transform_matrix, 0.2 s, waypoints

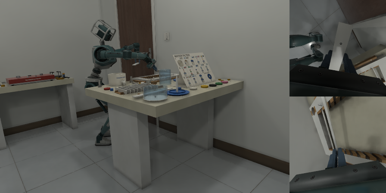R 607 -66 835, 56 38 -74, -58 -46 -67, 5. L 400 201 912, 1 0 -100, 99 -14 1, 35. Base. Camera 447 -2347 1055, 1 97 -22, 100 -2 -6
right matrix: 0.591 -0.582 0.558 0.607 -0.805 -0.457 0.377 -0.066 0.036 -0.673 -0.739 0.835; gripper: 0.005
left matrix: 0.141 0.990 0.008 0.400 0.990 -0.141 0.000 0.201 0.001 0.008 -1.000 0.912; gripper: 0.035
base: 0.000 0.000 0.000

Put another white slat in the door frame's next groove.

right matrix: 0.590 -0.556 0.586 0.634 -0.806 -0.441 0.394 -0.039 0.039 -0.705 -0.708 0.817; gripper: 0.000
left matrix: 0.141 0.990 0.007 0.400 0.990 -0.141 -0.003 0.201 -0.002 0.008 -1.000 0.912; gripper: 0.000
